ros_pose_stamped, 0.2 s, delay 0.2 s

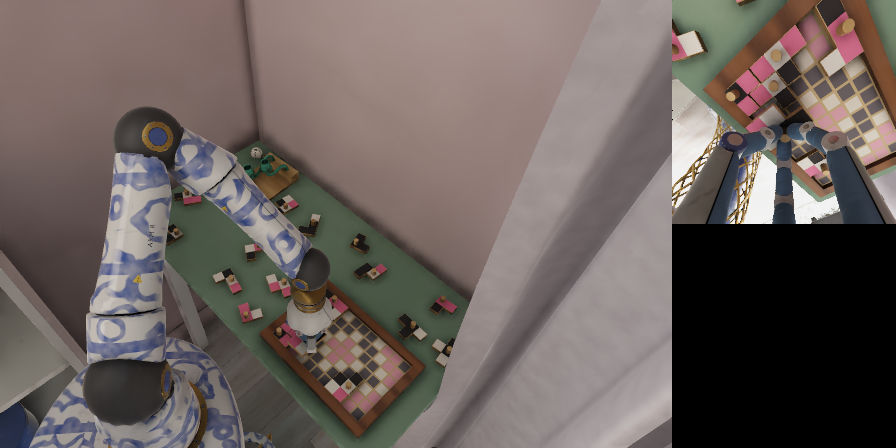R 253 -256 828, 0 0 -100, -47 -88 0, 7, tips 0 -11 146, 11 6 146, -9 6 146. Base. Camera -230 -248 1784, 64 -7 -77, -7 -100 3
pose: {position: {x: 0.2531, y: -0.2562, z: 0.8281}, orientation: {x: -0.970, y: 0.244, z: 0.001, w: 0.001}}
gripper: {position: 0.0068}
thumb: {thumb_x: 0.0000, thumb_y: -0.0105, thumb_z: 0.1464}
index: {index_x: 0.0111, index_y: 0.0062, index_z: 0.1462}
middle: {middle_x: -0.0095, middle_y: 0.0056, middle_z: 0.1462}
base: {forward: 0.0000, left: 0.0000, turn_left: 0.000}

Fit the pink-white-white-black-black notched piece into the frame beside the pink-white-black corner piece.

pose: {position: {x: 0.2512, y: -0.2562, z: 0.8119}, orientation: {x: -0.969, y: 0.248, z: 0.003, w: 0.000}}
gripper: {position: 0.0000}
thumb: {thumb_x: 0.0000, thumb_y: -0.0030, thumb_z: 0.1426}
index: {index_x: 0.0008, index_y: 0.0010, index_z: 0.1404}
middle: {middle_x: 0.0005, middle_y: 0.0003, middle_z: 0.1405}
base: {forward: 0.0001, left: 0.0000, turn_left: 0.000}
